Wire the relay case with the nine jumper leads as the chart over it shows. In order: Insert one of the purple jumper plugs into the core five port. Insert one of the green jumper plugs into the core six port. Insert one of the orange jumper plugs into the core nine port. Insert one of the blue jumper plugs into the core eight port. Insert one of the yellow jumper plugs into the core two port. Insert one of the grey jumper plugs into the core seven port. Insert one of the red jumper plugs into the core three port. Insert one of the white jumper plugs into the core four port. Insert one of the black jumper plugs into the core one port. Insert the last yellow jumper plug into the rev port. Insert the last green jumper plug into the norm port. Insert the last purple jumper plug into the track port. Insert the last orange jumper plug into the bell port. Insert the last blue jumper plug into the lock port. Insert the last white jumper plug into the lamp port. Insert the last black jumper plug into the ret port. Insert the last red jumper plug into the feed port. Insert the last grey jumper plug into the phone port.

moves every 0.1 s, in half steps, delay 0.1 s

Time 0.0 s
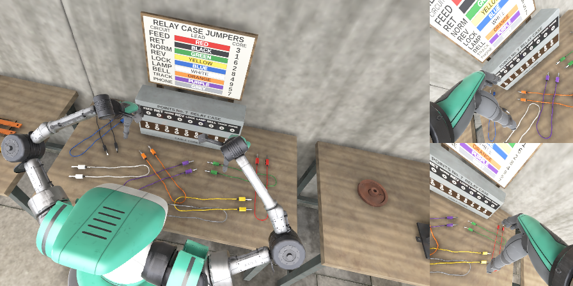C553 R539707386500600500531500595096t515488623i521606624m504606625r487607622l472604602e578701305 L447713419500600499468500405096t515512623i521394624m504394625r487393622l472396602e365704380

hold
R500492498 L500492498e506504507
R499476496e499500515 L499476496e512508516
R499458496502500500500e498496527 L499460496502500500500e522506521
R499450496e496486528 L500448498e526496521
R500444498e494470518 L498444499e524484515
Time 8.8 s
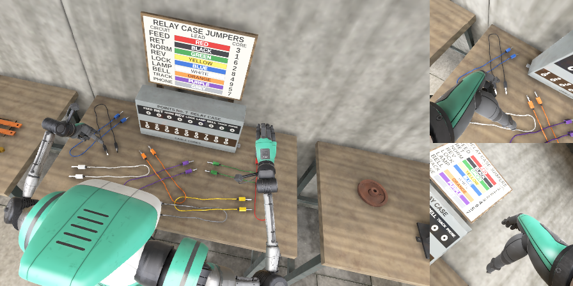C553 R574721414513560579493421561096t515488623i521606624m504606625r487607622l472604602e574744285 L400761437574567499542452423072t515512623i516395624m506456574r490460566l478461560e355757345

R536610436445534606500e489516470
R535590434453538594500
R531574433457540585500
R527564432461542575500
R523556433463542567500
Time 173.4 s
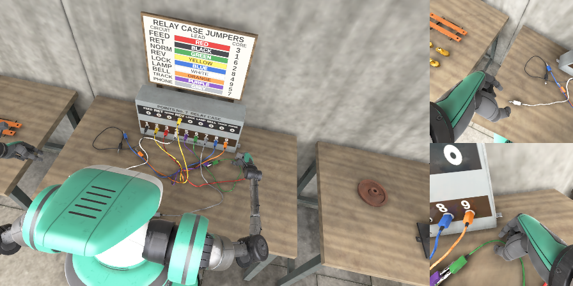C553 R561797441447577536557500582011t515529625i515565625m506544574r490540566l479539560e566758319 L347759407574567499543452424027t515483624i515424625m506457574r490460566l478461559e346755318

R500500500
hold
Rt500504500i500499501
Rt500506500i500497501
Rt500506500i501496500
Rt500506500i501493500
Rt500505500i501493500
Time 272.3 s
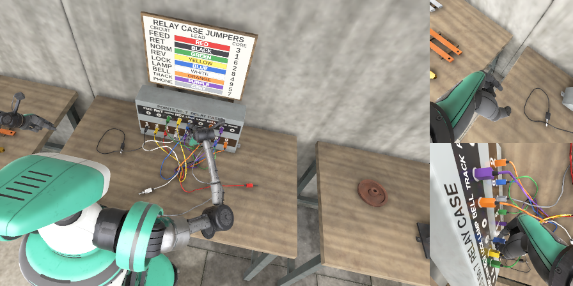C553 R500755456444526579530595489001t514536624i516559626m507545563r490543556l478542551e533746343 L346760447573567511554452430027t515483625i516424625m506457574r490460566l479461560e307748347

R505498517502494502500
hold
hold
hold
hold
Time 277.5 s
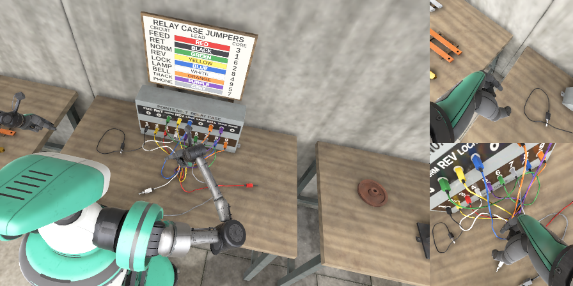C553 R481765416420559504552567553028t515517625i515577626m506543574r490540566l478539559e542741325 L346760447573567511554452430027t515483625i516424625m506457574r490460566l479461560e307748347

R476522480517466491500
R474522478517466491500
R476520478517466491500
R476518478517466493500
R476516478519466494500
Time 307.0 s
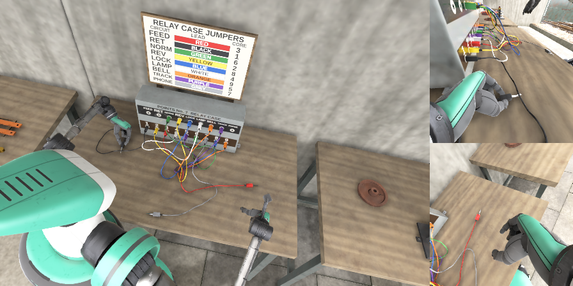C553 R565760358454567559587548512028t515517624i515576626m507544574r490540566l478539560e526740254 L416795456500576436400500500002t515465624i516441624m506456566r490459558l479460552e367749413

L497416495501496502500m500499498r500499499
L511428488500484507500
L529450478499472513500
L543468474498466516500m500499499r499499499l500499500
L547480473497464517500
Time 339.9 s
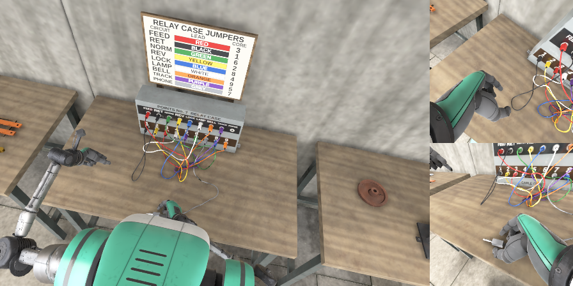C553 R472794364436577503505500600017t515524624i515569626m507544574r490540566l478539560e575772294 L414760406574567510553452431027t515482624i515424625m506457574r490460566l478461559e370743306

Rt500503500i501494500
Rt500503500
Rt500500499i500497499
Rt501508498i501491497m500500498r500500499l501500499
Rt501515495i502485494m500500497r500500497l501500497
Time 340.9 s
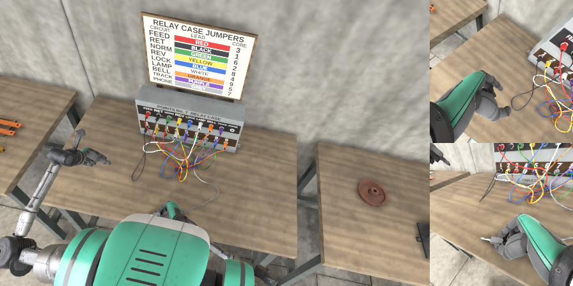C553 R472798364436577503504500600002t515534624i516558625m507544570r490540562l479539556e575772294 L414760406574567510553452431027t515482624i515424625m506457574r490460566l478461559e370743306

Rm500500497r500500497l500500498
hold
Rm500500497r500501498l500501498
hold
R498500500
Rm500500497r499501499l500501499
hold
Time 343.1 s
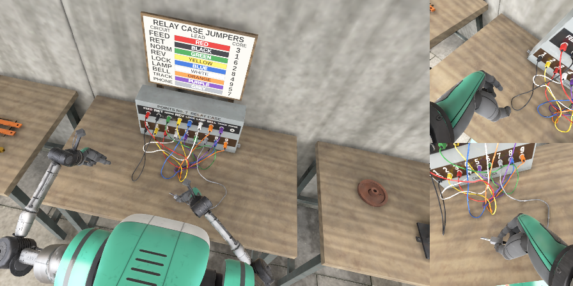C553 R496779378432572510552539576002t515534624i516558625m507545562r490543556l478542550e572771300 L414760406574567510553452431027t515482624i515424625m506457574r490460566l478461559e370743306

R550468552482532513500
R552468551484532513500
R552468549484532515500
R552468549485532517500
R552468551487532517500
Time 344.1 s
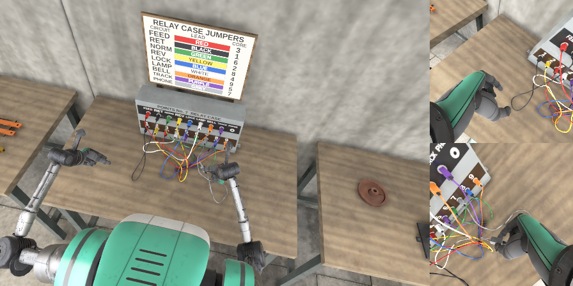C553 R522762405425557534566572524002t515534624i516558625m507545562r490543556l478542550e566764316 L414760407574567510553452431027t515482624i515424625m506457574r490460566l478461559e370743306

R550474548491534520500e515470526
R549476546494534521500e518470521
R549480544496534521500e509478517
R546480542498532521500
R542488539498532521500
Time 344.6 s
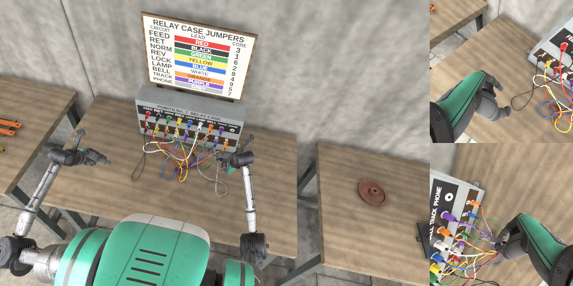C553 R535755418428546552554584501002t515534624i516558625m507545562r490543556l478542550e568757322 L414759407574567510553452431027t515482624i515424625m506457574r490460566l478461559e370742306

R539492537498534523500
R537498536500534522500e503494506
R538502538502532520500e513490504
R535508544501526516500e508484511
R528510552502518512500
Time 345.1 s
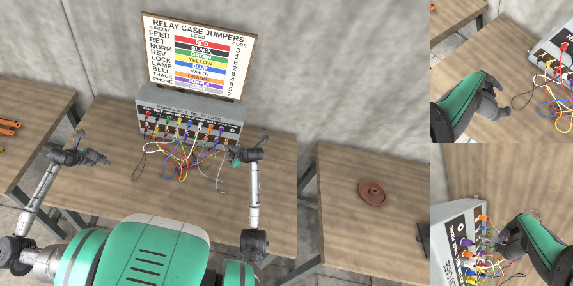C553 R545753429438534571535593486002t515534624i516558625m507545562r490543556l478542550e568755324 L414760407574567510553452431027t515482624i515424625m506457574r490460566l478461559e370743306

R517510546501510506500
R508506531500504502500
R503502514
R501500504
hold
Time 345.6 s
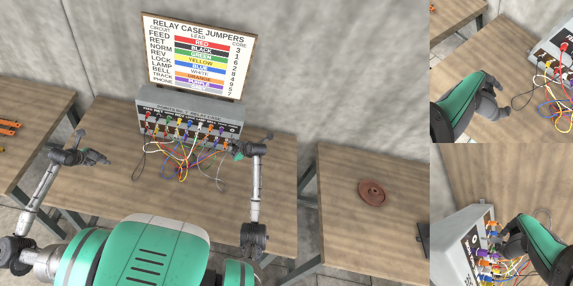C553 R550755438442530576528595484002t515534624i516558625m507545562r490543556l478542550e566751328 L414760407574567510553452431027t515482624i515424625m506457574r490460566l478461559e370743306

hold
hold
R501498504504498499500
R499498508508496499500
R501498508
R499498504504498499500
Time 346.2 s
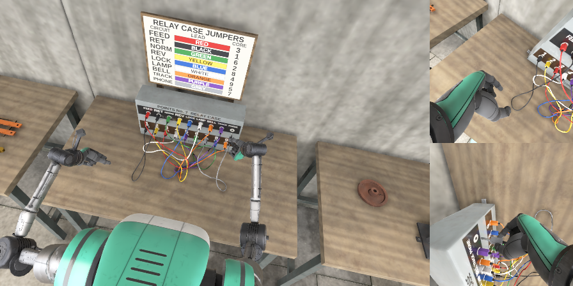C553 R550755439442528576529595487002t515534624i516558625m507545562r490543556l478542550e566751328 L414760407574567510553452431027t515482624i515424625m506457574r490460566l478461559e370743306

hold
R500500500
R500500500502500500500
hold
hold
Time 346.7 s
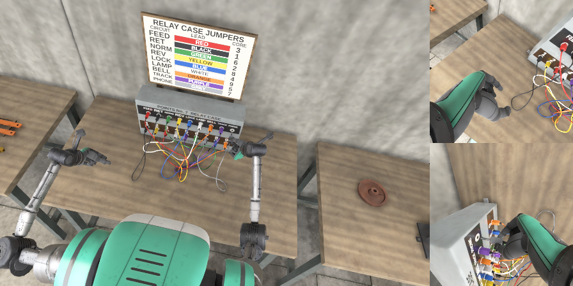C553 R550755440441527576529595489002t515534624i516558625m507545562r490543556l478542550e566751328 L414760407574567510553452431027t515482624i515424625m506457574r490460566l478461559e370743306

hold
R500498502
R501498508
R502498512498498500500
R502498512
R502498510
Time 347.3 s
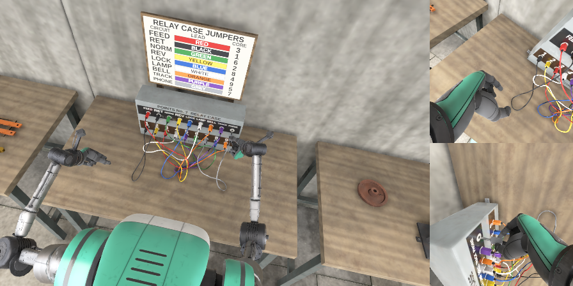C553 R550755441441527576530595489002t515534624i516558625m507545562r490543556l478542550e566750329 L414760406574567510553452431027t515482624i515424625m506457574r490460566l478461559e370743306

R502498510
R502498512
R502498512
hold
hold
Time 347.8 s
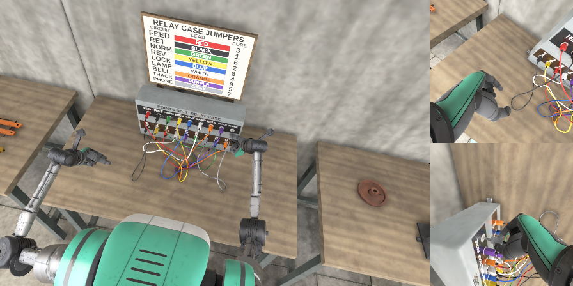C553 R550755445440527575529595489002t515534624i516558625m507545562r490543556l478542550e565746331 L414760407574567510553452431027t515482624i515424625m506457574r490460566l478461559e370743306

hold
R503498506
R504498511
R503498516
R501500516
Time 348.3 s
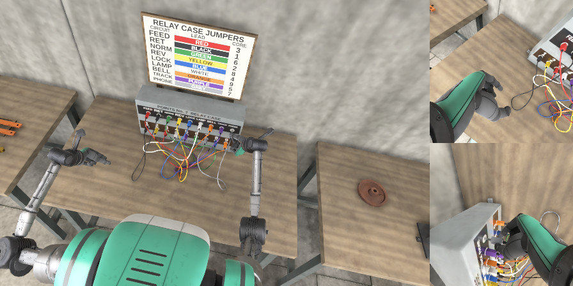C553 R551755445440528575529595489002t514534624i516558625m507545562r490543556l478542550e565745332 L414759406574567510553452431027t515482624i515424625m506457574r490460566l478461559e370743306

R501500514
hold
hold
Rt504518494
hold
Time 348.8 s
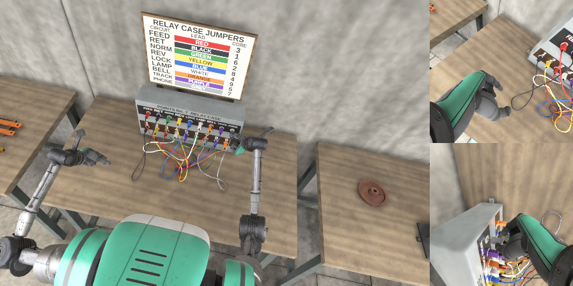C553 R551755447440528575529595489002t514534624i516558625m507545562r490543556l478542550e565744333 L414759406574567510553452431027t515482624i515424625m506457574r490460566l478461559e370743306

Rt504516495i503484494
R501498506t502507498i501492498
R501498508t500499500i500501500
Rt500499500
R498500502t501498500i500501499
R498496480t501498500i500501500e517518485
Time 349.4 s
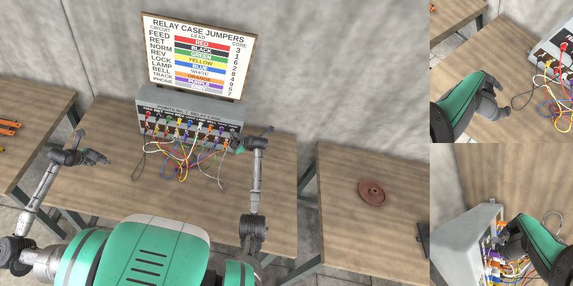C553 R551754448440527575530595489005t513533624i516560626m507545562r490543556l478542550e564743334 L414760406574567510553452431027t515482624i515424625m506457574r490460566l478461559e370743306

R500490455t500496500i499503500e529536468
R500482455t500497500e522528474
R496476478t500499500
R494478503t501500500i500502500m500500502r500499502l500500503
R497490515m500499507r500498506l500499503e504482509
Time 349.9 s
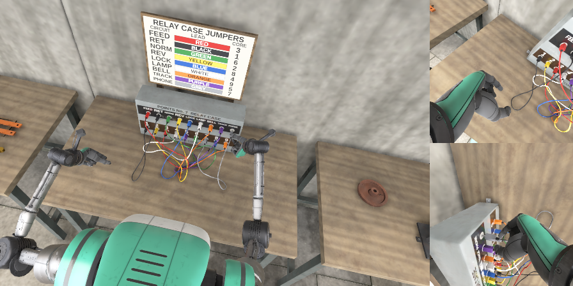C553 R551751441441527576530595489010t514529624i515563626m507545562r490543556l478542550e568748330 L414759406574567510553452431027t515482624i515424625m506457574r490460566l478461559e370742306

R500494520t501499501m500499505r500498504l501498506e504478511
R504494524l500499503
R505492529m499500502r500500502
R505494538r500500502l500500502
R503496538i501494499m500500502
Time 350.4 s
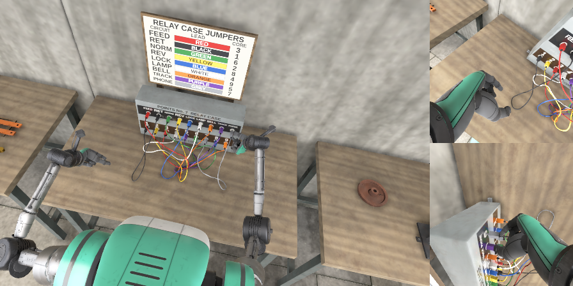C553 R551749444440528575529595488013t515528625i514570626m506543568r490541561l478540556e568742333 L414759405574567510553452430027t515482624i515424625m506457574r490460566l478461559e370743306

Ri501493499m500500502r500500502
Ri501493499m500500502
Ri502492499m500500502
R502500520i502491498m500500502r500499501l501499501
Rt500499499
R505500503504500501500t500493500i502497499m500500502r500499501
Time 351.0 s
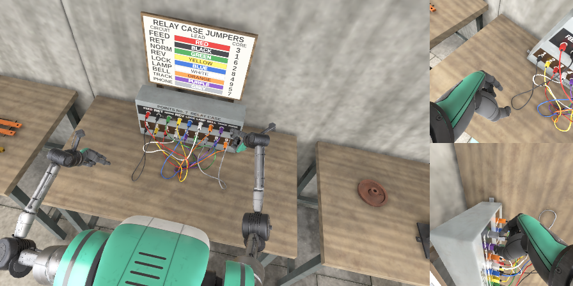C553 R551749446440529574529595487013t515528625i514569626m507543572r490541564l479539558e567739335 L414759406574567510553452430027t515482624i515424625m506457574r490460566l478461559e370743306

R509498482502500502500t500489500i502503499r500500502l500500501
R516490454500500500500i502504499m500501502
R523478427i500507500
R524466408502496498500i499505501
R520468401499492494500i499503501
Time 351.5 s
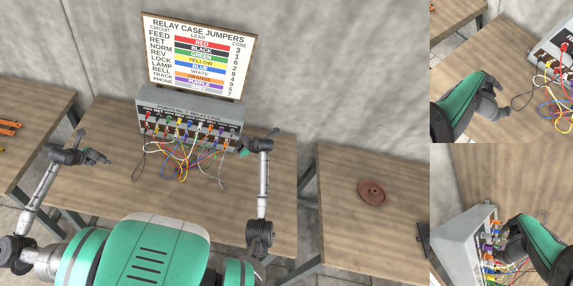C553 R555746436440529575529595487026t515518625i516574625m507544574r490541566l478539559e571746330 L414760407574567510553452431027t515482624i515424625m506457574r490460566l478461559e370743306

R530486409498484488500
R549512424499476482500
R563530433500470478500e557510445
R568534437500470476500
R567534435501470473500
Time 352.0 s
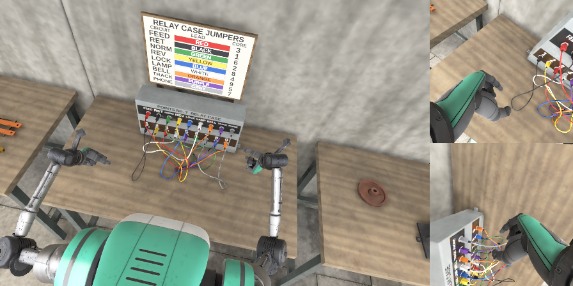C553 R565748415433538563544589493027t515517625i515576626m507544574r490541566l478539559e583753316 L414760407574567510553452431027t515482624i515424625m506457574r490460566l478461559e370743306

R565532435503470475500
R564530437503470475500
R564526437505472475500
R564522437507472474500
R561518436510472476500
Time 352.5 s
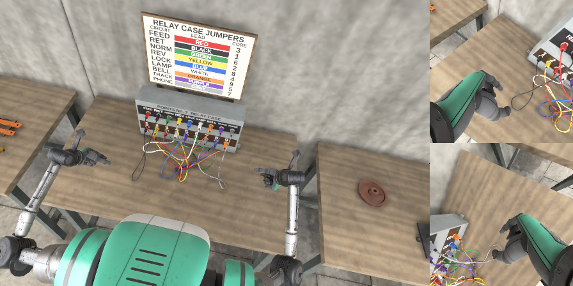C553 R582756398429552548563577510027t515517625i515576626m507544574r490541566l478539559e595754300 L414760407574567510553452431027t515482624i515424625m506457574r490460566l478461559e370743306

R561514436510474476500
R559510436512474475500
R559506436514474475500
R557504434516476475500
R552500440514478479500
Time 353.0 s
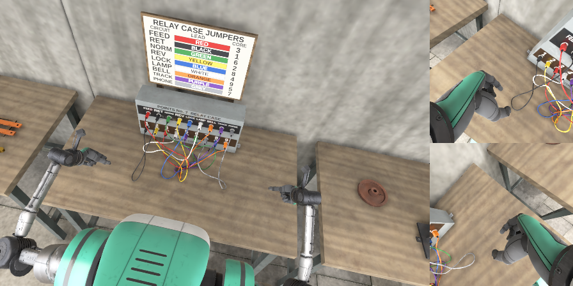C553 R598759381432563538573559534027t515517625i515576626m507544574r490541566l478539559e602753280 L414760407574567510553452431027t515482624i515424625m506457574r490460566l478461559e370743306

R541498450513482481500
R527498469508488488500
hold
R502500500
hold
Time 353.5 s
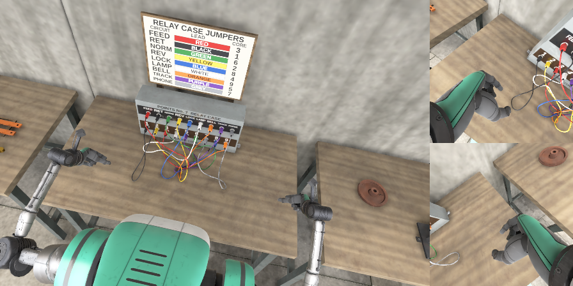C553 R605760372435567535575548546027t515517625i515576626m507544574r490541566l478539559e602753268 L414760406574567510553452431027t515482624i515424625m506457574r490460566l478461559e370743306

hold
hold
hold
hold
hold
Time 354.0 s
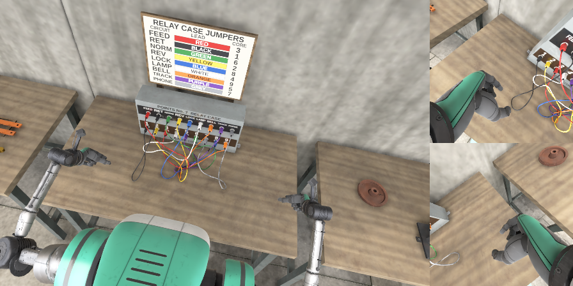C553 R605759373435567535575548546027t515517625i515576626m507544574r490541566l478539559e602753269 L414760406574567510553452431027t515482624i515424625m506457574r490460566l478461559e370743306

hold
hold
hold
hold
hold
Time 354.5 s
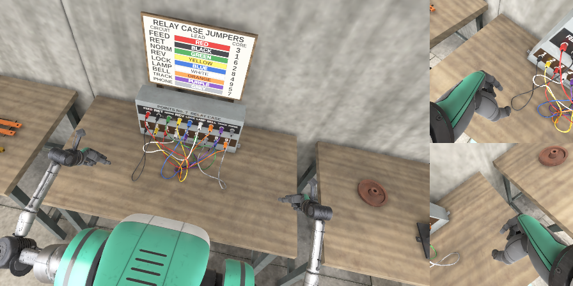C553 R605759373435567535575548546027t515517625i515576626m507544574r490541566l478539559e602753269 L414760407574567510553452431027t515482624i515424625m506457574r490460566l478461559e370743306

done
